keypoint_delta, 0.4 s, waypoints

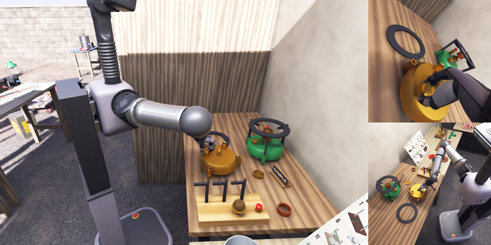R 106 605 813, -1 100 0, 85 0 52, 25, tips 13 19 105, 20 57 106, 5 58 105, -8 34 55. Base. Camera 697, 0 48 88, 100 1 0

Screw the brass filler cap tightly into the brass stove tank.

R500500501509501514491501482t502517496i498490497m499492498r500500496 B500500500
